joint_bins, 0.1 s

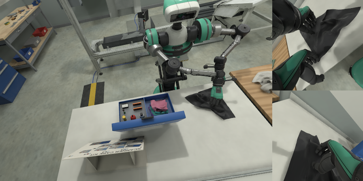R joints 78 -19 -95 54 -148 87 -82, 523 182 884, 11 -5 -99, 94 -31 12, 31, tips 15 24 124, 21 70 125, 4 70 125, -13 70 122, -27 70 109. L joints 46 82 -61 137 51 -73 54, 342 260 885, -27 11 -95, -96 5 28, 50, tips 15 -14 124, 21 -80 126, 4 -79 126, -13 -80 122, -27 -82 109. Torso joints 280. Base. Camera 974 -364 1781, -62 -4 -78, 12 98 -14

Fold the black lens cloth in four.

129 127 127 128 127 129 130 114 128 128 128 128 128 128 128 128 128 128 130 128 128 129 128 128 128 128 128 128 128 128 136 128 128 128 128 128 128 128 128 128 128 128 128 128 128 128 128 128 128 128
